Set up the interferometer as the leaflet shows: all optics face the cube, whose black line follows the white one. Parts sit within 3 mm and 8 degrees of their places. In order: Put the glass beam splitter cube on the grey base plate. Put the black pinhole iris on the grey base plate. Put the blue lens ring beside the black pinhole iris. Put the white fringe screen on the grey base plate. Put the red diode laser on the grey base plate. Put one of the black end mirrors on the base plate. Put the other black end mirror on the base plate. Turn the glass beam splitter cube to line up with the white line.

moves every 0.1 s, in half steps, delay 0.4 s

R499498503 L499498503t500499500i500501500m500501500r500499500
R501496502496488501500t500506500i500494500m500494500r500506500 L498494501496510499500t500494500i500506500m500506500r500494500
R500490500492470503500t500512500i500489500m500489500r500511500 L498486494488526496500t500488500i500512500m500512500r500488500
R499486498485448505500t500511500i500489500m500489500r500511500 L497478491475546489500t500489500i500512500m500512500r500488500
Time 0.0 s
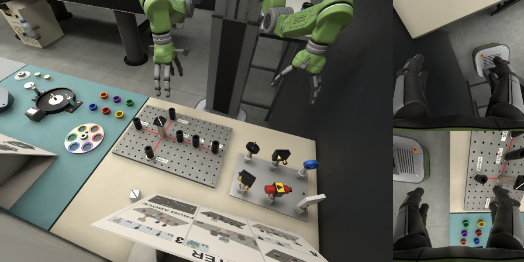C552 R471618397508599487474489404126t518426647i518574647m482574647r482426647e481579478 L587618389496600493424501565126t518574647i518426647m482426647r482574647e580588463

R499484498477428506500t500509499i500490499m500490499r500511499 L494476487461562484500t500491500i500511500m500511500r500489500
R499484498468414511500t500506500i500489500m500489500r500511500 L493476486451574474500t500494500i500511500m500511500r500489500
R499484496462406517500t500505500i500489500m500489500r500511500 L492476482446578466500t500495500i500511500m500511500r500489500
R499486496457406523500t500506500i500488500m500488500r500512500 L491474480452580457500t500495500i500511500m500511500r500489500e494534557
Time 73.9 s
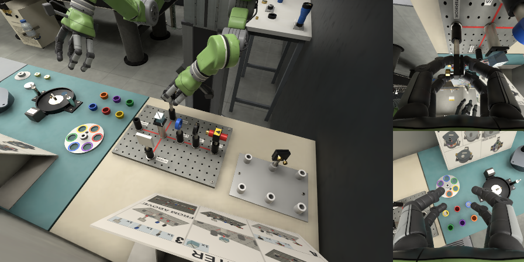C552 R398589384461579452423500563050t518467647i518533647m482533647r482467647e441586474 L474616376439577518468497405013t519514646i518485646m482485646r482515646e532597433

L501510502i502520491m502520491r502480491
L499510503i502520491m502520491r502480491
L499510503i502520491m502520491r502480491
L501510502i502520491m502520491r502480491
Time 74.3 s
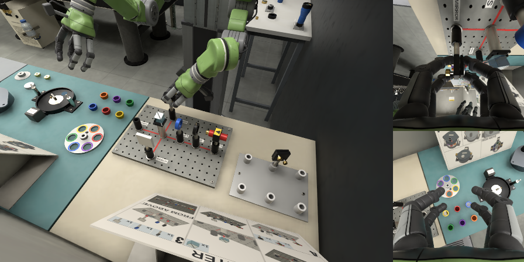C552 R398589384461579452423500563050t518467647i518533647m482533647r482467647e441586474 L474619376439577518468497405013t519514646i518485646m482485646r482515646e532599433

L499510503i502520491m502519491r502480491
Li502520491m502520491r502480491
Li502520491m502520491r502480491
Li502520491m502519491r502480491
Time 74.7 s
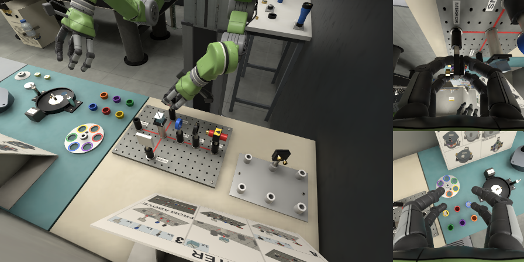C552 R398589384461579452423500563050t518467647i518533647m482533647r482467647e441586474 L474621376439577518468497405013t519514646i518485646m482485646r482515646e532601433

Li502520491m502519491r502480491
Li502520491m502519491r502480491e499516498
L499504504500496500500i502520491m502519491r502480491
L499504504500490500500i502520491m502519491r502480491
L501504504500488500500i502520491m502519491r502480491
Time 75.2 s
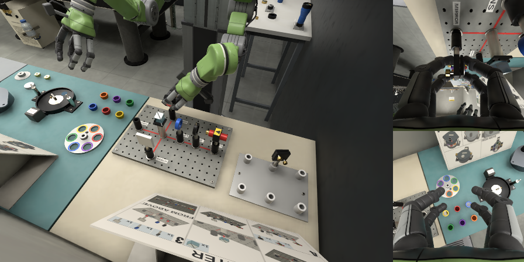C552 R398589385461579452423500563050t518467647i518533647m482533647r482467647e441586474 L474621376438577518468496405012t519514646i518485646m482485646r482515646e532602433

L501504504500490500500i502520491m502519491r502480491
L499508503i502520491m502519491r502480491
L499512503502498499500i502520491m502519491r502480491
L499516503i502520492m502519492r502480491
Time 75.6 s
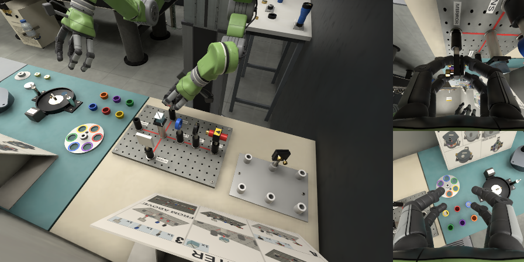C552 R398589385461579452423500563050t518467647i518533647m482533647r482467647e441586474 L474621376437577515472496404012t519514646i518486646m482485645r482515646e532605434

L499520503i502519492m502519492r502480491
L500498500500500500500t500486494i500521491m500520492r500479491
L499498503
hold
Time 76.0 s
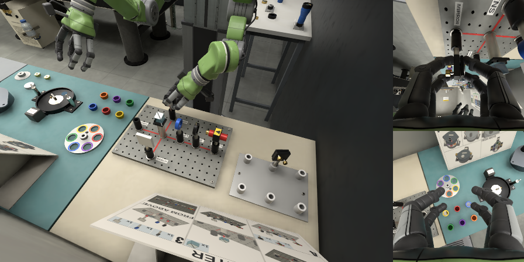C552 R398589385461579452423500563050t518467647i518533647m482533647r482467647e441586474 L474622376437576513475496403012t519514646i518486645m482485645r482516646e532608434

hold
hold
hold
hold
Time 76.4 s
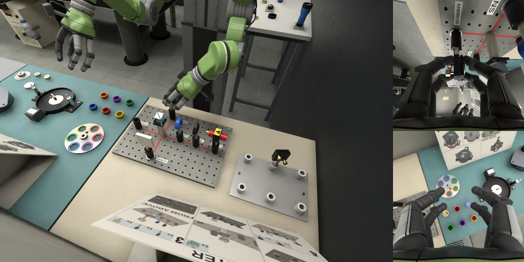C552 R398589384461579452423500563050t518467647i518533647m482533647r482467647e441586473 L474621376437576513475496403013t519514646i518485646m482486645r482515645e532609434

L499502503502502499500
L499502503502508499500
L498502501500510500500
L498502501500510500500
L499504503500508500500
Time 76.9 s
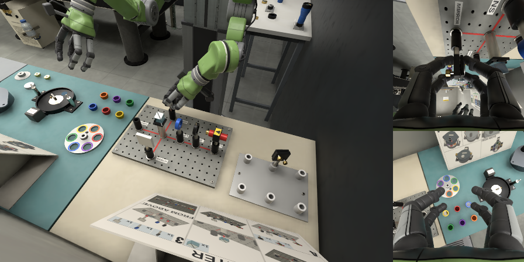C552 R398589385461579452423500563050t518467647i518533647m482533647r482467647e441586474 L474621376437576513475496403013t519514646i518485646m482486646r482515646e532609434

L499508503
L499510503
hold
hold
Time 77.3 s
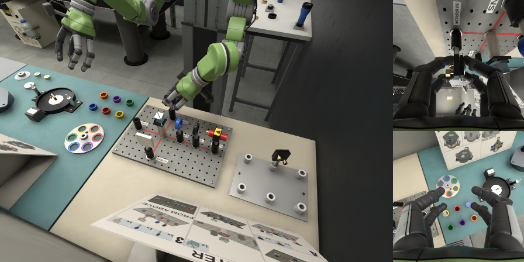C552 R398589385461579452423500563050t518467647i518533647m482533647r482467647e441586474 L474621376438576517469496405012t519514646i518485646m482486646r482515646e531607432

hold
L499506503t499492497i500513495m500512495r500487496
L499502503t500499499i500503499m500502499r500498499
Lt500501500i500499500m500499500r500501500
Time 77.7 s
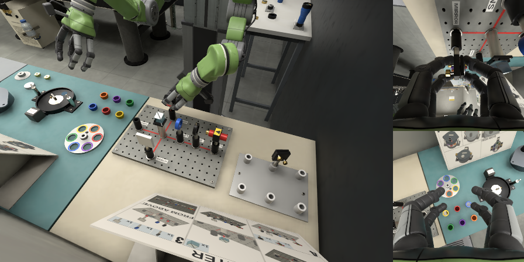C552 R398589385461579452423500563050t518467647i518533647m482533647r482467647e441586474 L474622376438576518468496405012t519514646i518485646m482486645r482515646e531607431

Lt500501500i500499500m500499500r500501500
Lt500502500i500499500m500499500r500501500
L503496501t500503500i500498500m500498500r500502500
L515482499t500509500i500492500m500492500r500508500
L526466495t499514500i500486500m500486500r500514500
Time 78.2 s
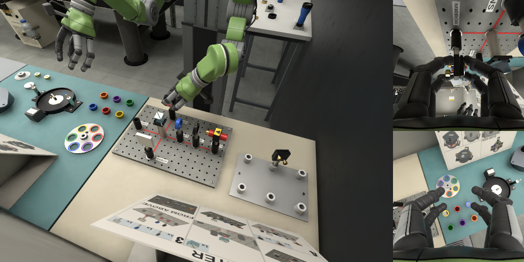C552 R398589384461579452423500563050t518467647i518533647m482533647r482467647e441586473 L473622376438576518468496405016t519515646i518484646m482484646r482517646e531607431

L538456489499496498500t499517500i500483500m500482500r500517500
L549452481499488498500t499513500i500486500m500485500r500513500
L563458468501472497500i500491500r500508500
L579464454501456497500
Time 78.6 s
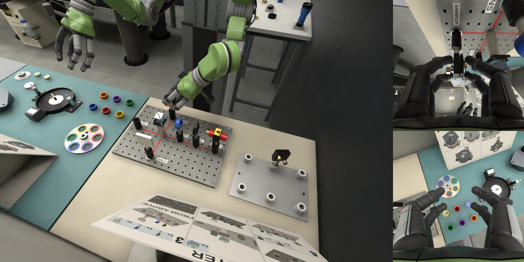C552 R398589385461579452423500563050t518467647i518533647m482533647r482467647e441586474 L475619375438576518468496405027t519522646i518479646m482479646r482522646e531606431

L589472446501446497500t500502501m500498501
L593480443501440497500
L592486441501438497500
L591488439500438500500e521514493
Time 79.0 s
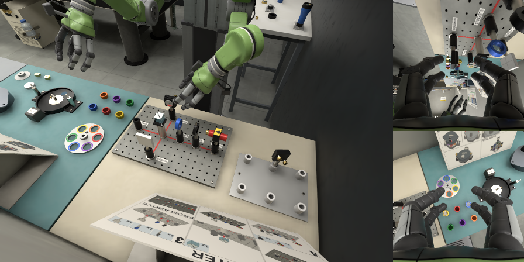C552 R398589385461579452423500563050t518467647i518533647m482533647r482467647e441586474 L487610369437577508483497402057t518537646i518463646m482463646r482537646e534600430

L593492439500436500500
L594494440500434500500
L592496441501434497500
L591498439503434497500
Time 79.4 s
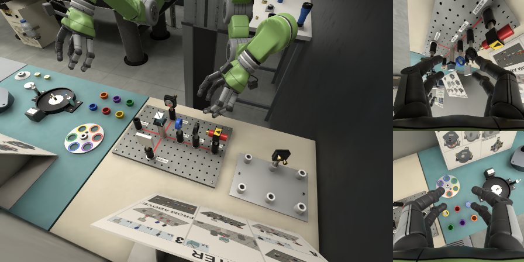C552 R398589384461579452423500563050t518467647i518533647m482533647r482467647e441586474 L508606356440578481527498404060t518538647i518462646m482462647r482538646e539603429

L591502439505434496500
L593508439506434494500
L591514439508434493500
L586518441509436495500
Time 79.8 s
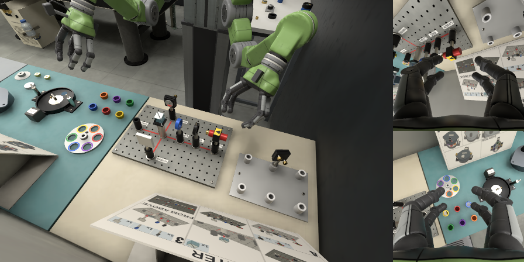C552 R398589385461579452423500563050t518467647i518533647m482533647r482467647e441586473 L529605342455578457569499427060t518538647i518462646m482462647r482538646e543606427

L572526452506446498500
L557534463504458499500
L533538480501476497500
L511536494499490498500
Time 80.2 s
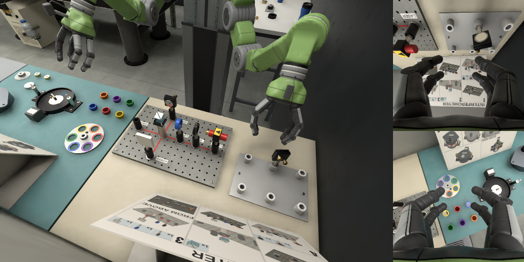C552 R398589384461579452423500563050t518467647i518533647m482533647r482467647e441586473 L549608328482583447595500468060t518538647i518462646m482462647r482538646e546605420

L499522503
hold
hold
hold
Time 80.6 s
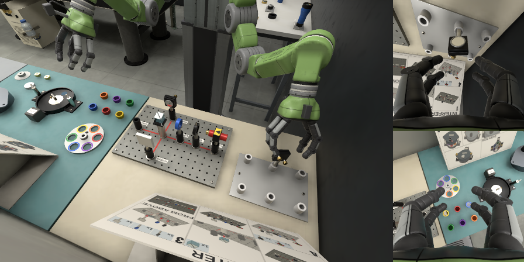C552 R398589384461579452423500563050t518467647i518533647m482533647r482467647e441586474 L560616321496585447600500493060t518538647i518462646m482462647r482538646e547605416

L498510501498496501500t500497500i500503501m500503500r500497501
L496518501498492501500t500491500i500508501m500508500r500492501
L497512503t500488500i500512500m500512500r500488500
L499502503t500488500i500512500m500512500r500488500
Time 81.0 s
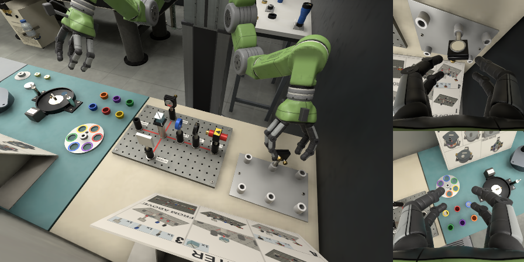C552 R398589385461579452423500563050t518467647i518533647m482533647r482467647e441586474 L560617321497584446600500493060t518538647i518462646m482462647r482538646e546607417

Li500511500m500512500r500488500
Lt500495498i500507498m500506498r500494498
Lt500490496i500516494m500512495r500488495
Lt500483494i500524491m500518492r500482492
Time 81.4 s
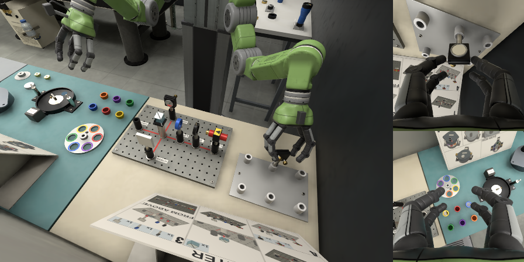C552 R398589384461579452423500563050t518467647i518533647m482533647r482467647e441586474 L560620321498584446600500497042t518529647i518471647m482470647r482529647e545608419

Li500523492m500515494
Lt500481494i500525492m500511496r500488496
Lm500505499r500495499
L499494503m500503500r500497500
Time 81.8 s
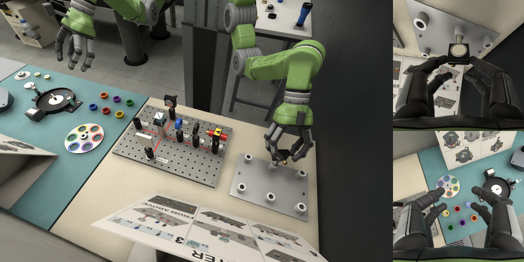C552 R398589384461579452423500563050t518467647i518533647m482533647r482467647e441586474 L560620321498584446600500497037t518527646i518474646m482482644r482517644e545608419

L499476503
L499452503
L495430504500502500500
L486414507500506500500
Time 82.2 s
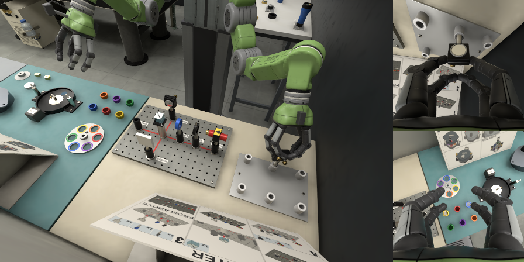C552 R398589384461579452423500563050t518467647i518533647m482533647r482467647e441586474 L560620321498584446600500497036t518526646i518474647m482493640r482506640e545608419

L463406515500516500500
L436408524500528500500
L417420530500538500500
L404436535500542500500
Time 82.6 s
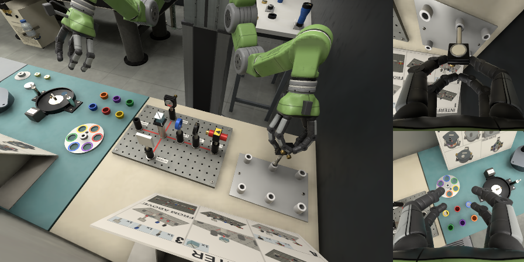C552 R398589384461579452423500563050t518467647i518533647m482533647r482467647e441586474 L559609321498584445600500496036t518526646i518473647m482493641r482506641e546605416

L397448538500546500500
L395460538502548499500
L395468540502550499500
L393476541501550502500
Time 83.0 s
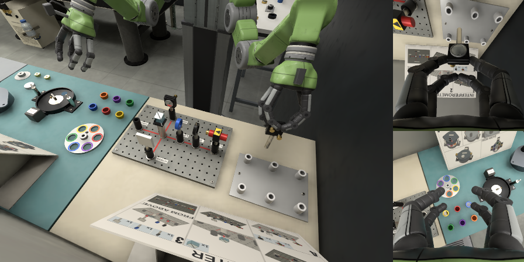C552 R398589384461579452423500563050t518467647i518533647m482533647r482467647e441586474 L545591326486583447597500474036t518526646i518473647m482493641r482506641e545596411

L392482541501550502500
L392486541501550502500
L393490541503550501500
L393492541500548500500
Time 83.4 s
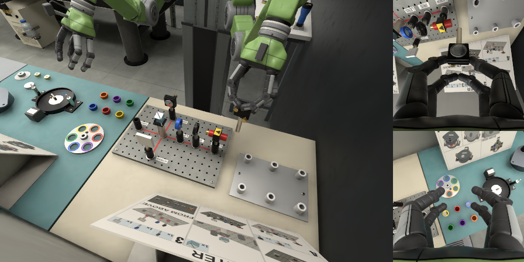C552 R398589384461579452423500563050t518467647i518533647m482533647r482467647e441586474 L521583334469584455582499442036t518526646i518473647m482493641r482506641e539589412

L394498543500548500500
L394502543501550502500
L396506542501550502500
L396512542500548500500
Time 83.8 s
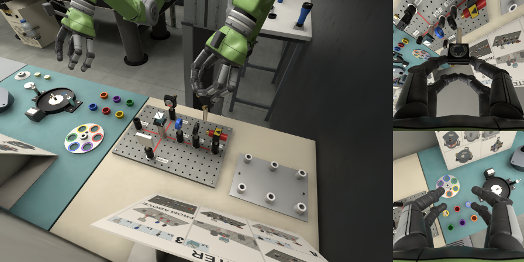C552 R398589384461579452423500563050t518467647i518533647m482533647r482467647e441586474 L497581342455584470555500417036t518526646i518473647m482493641r482506641e533585413

L398518541500548500500
L397524539501548502500
L399534539501546502500
L404542539501544502500
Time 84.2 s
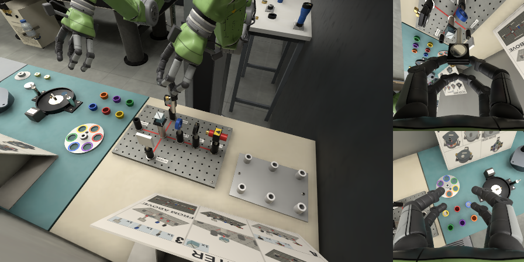C552 R398589384461579452423500563050t518467647i518533647m482533647r482467647e441586474 L474582351447584489521500402036t518526646i518473647m482493641r482506641e525582412

L419556534499540503500
L437568526499532503500
L463564517500518500500
L488550508
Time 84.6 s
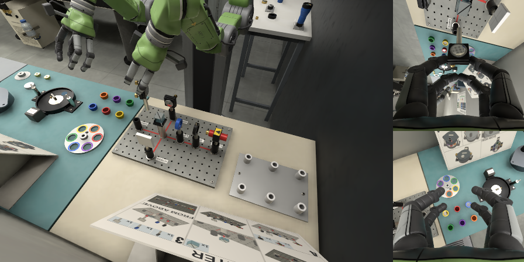C552 R398589384461579452423500563050t518467647i518533647m482533647r482467647e441586474 L451589360447584508486501401036t518526646i518473647m482493641r482506641e515582410

L501528502499500503500
L503508501
hold
hold
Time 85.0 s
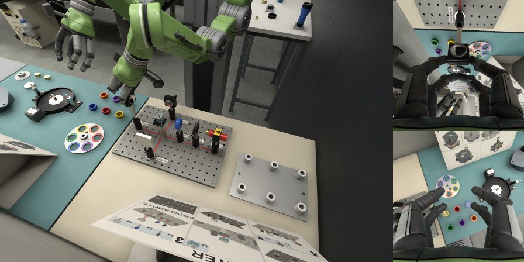C552 R398589384461579452423500563050t518467647i518533647m482533647r482467647e441586474 L439602365450584519466501406036t518525646i518473647m482493641r482506641e508586409

hold
hold
L503498501
L504498501
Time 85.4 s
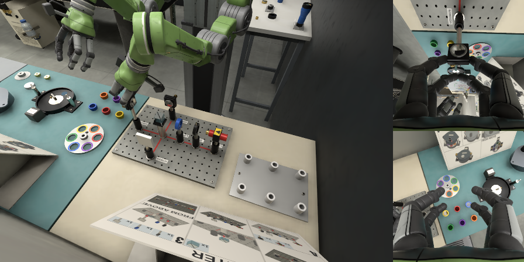C552 R398589385461579452423500563050t518467647i518533647m482533647r482467647e441586474 L439605365449584518466500406036t518525646i518473647m482493641r482506641e509589410

hold
hold
hold
L501500504500502500500
L501500504502504499500
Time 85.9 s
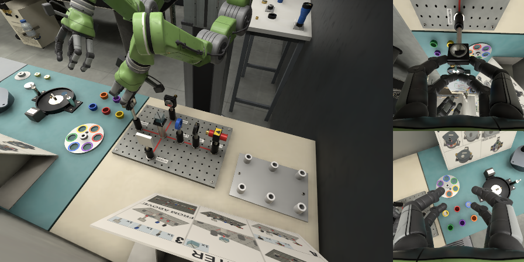C552 R398589385461579452423500563050t518467647i518533647m482533647r482467647e441586474 L439605365449584518467500406036t518525646i518473647m482493641r482506641e509589410

L501504504502504499500
L503506501
L503508501
L501508502
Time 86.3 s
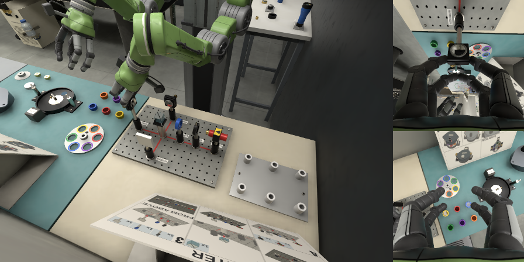C552 R398589385461579452423500563050t518467647i518533647m482533647r482467647e441586474 L439605365449584519466501406036t518525646i518473647m482493641r482506641e509589410

L501510504
L501510504499500498500
L501508502i500526490r500497498
L501508502499500498500
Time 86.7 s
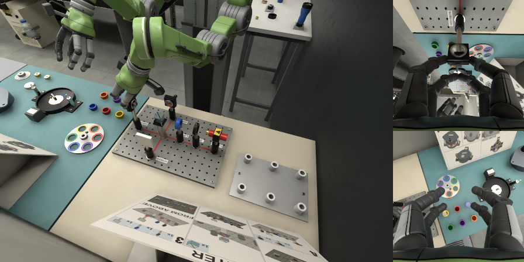C552 R398589385461579452423500563050t518467647i518533647m482533647r482467647e441586474 L439607365449584520464501407036t518525646i518473647m482493641r482506641e509589410

L501510502
L499510504499500498500
L501508504
L501508502
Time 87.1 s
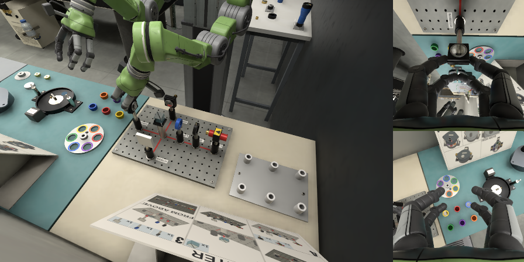C552 R398589385461579452423500563050t518467647i518533647m482533647r482467647e441586474 L439609365450584520464501407036t518526646i518473647m482493641r482506641e509590410

L501510502
L501510504
L501512504
L501510502
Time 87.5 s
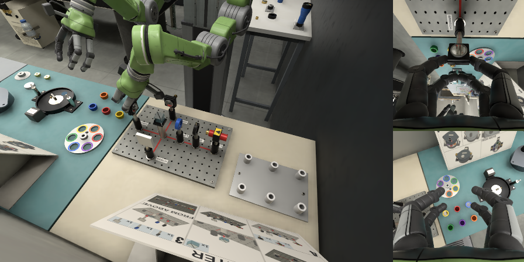C552 R398589385461579452423500563050t518467647i518533647m482533647r482467647e441586474 L439612365451585520464501407036t518526646i518474646m482493641r482506641e509591411

L501510502
L501512504
L501508504
hold
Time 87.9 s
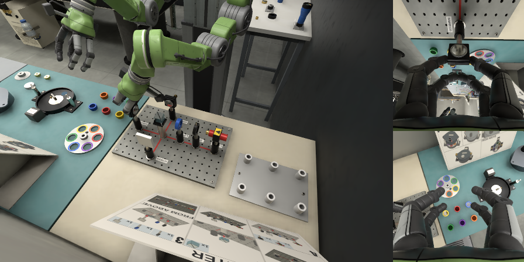C552 R398589385461579452423500563050t518467647i518533647m482533647r482467647e441586474 L439614365451585520464501407036t518526646i518474646m482493641r482506641e509592411

hold
Lt500491497i500513496m500502499r500499499
Lt500499500i500501500m500501500r500499500
Lt500501500i500499500m500499500r500501500
Lt500501500i500498500m500498500r500502500
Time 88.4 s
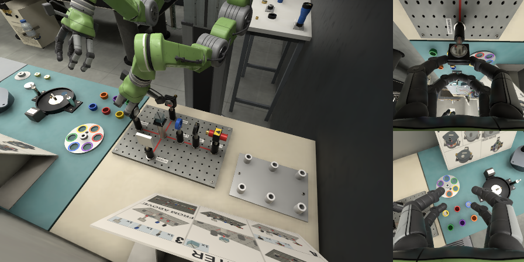C552 R398589385461579452423500563050t518467647i518533647m482533647r482467647e441586474 L439616365451585520464501407037t518527646i518474646m482493641r482506641e509593412

L501498502t500501500i500498500m500497500r500502500
L501494502t500502500i500497500m500497500r500503500
L501480502t500508499i500492500m500483503r500517503
L503464503t500513500i500487500m500475505r500526505
L512454511501494502500t500514500i500486500m500472504r500529505
L522448520503486508500t500508500i500491500m500480502r500521503
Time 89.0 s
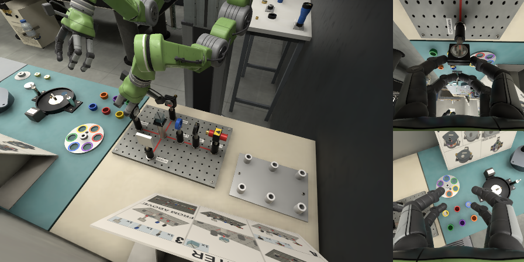C552 R398589385461579452423500563050t518467647i518533647m482533647r482467647e441586474 L439616365451585520464502407042t518529647i518471646m482491641r482508641e509593412

L537436534505478513500t500502500i500497500
L549426545505470515500m500495500r500505500
L550428546501468502500
L544438542499472485500m500498501r500502500
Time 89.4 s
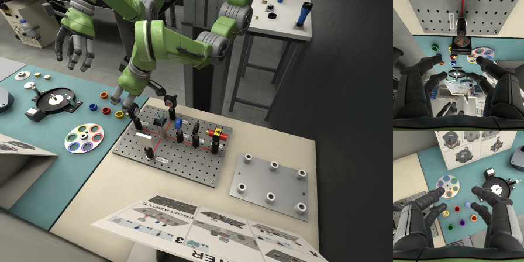C552 R398589384461579452423500563050t518467647i518533647m482533647r482467647e441586474 L440608367449584518468501405068t518542647i518458647m482466646r482534646e510591412

L530458532499480485500r500501500
L518478521501486489500
L508492512e507482514
Le504490507
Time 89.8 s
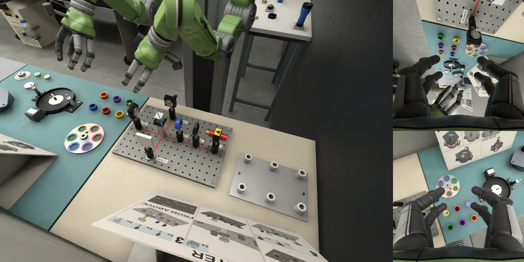C552 R398589385461579452423500563050t518467647i518533647m482533647r482467647e441586474 L450593375442582507489500401070t518543647i518457647m482458646r482542647e517594419

L503500501500500500500
hold
hold
L508504491503506503500t500497500i500503500m500502500r500497500
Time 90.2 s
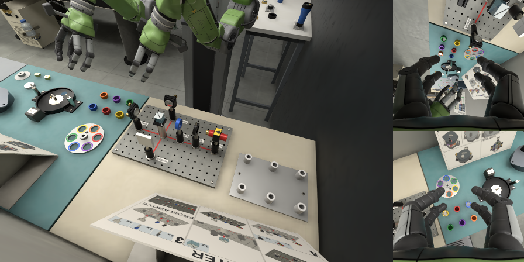C552 R398589385461579452423500563050t518467647i518533647m482533647r482467647e441586474 L453589379447585502498501400070t518543647i518457647m482457647r482542647e518588424

L512514475506512506500t500492500i500508500m500508500r500492500
L521532455512518511500t500499500i500502500m500501500r500498500
L526550440515524514500t500494499i500508499m500509499r500492499
L527566431516528503500t500498500i500502500m500502500r500498500
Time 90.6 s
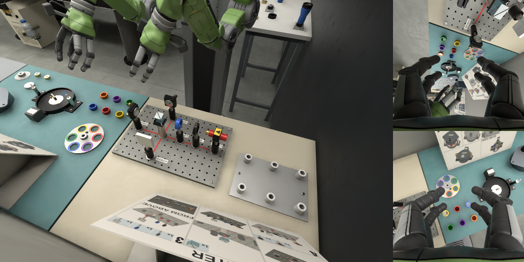C552 R398589385461579452423500563050t518467647i518533647m482533647r482467647e441586474 L454589378447585502498501400070t518543647i518457647m482457647r482542647e518588425

L525572430511530490500t500495500i500505500m500505500r500495500
L522564446506526487500t500499500i500501500m500501500r500500501
L515552463502518489500t500493499i500510499m500511498r500490499
L509542482500510494500t500498500i500502500m500502500r500498500
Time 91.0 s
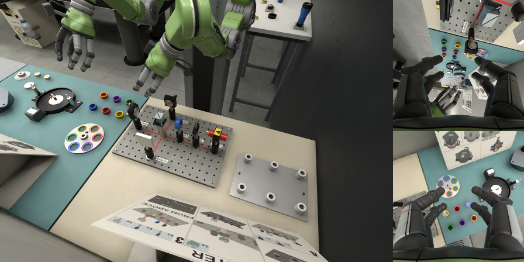C552 R398589385461579452423500563050t518467647i518533647m482533647r482467647e441586474 L458598368443580519482510402057t518537646i518464646m482463647r482536646e520589417

L505532496t500496500i500506499m500506499r500494499
L503518501t500501501i500498501m500498501r500502501
hold
hold
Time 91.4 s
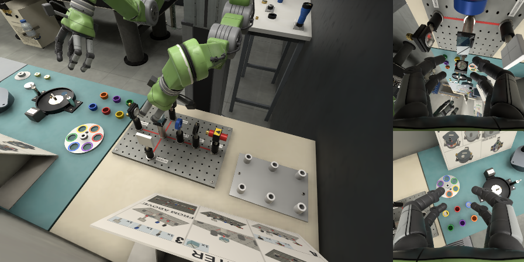C552 R398589384461579452423500563050t518467647i518533647m482533647r482467647e441586474 L462611357454582534466519408047t518532646i518469646m482469646r482531646e519582406

Li500499500r500501500
L501500502t500497500i500503500m500503500r500496500
L501510502502498499500t500491500i500509500m500509500r500491500
L499518503t500488500i500512500m500512500r500487500
